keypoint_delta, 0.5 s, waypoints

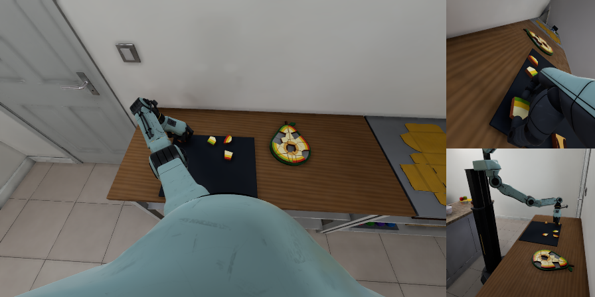R -227 754 569, 0 100 0, 100 0 -5, 27, tips 22 24 130, 23 87 131, 8 53 82, -13 49 73. Base. Camera 1632, 0 83 55, 100 0 0

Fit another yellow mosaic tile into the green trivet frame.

R548479500516500492486499508t501513496i502487495m500501494r500502496 B500500500
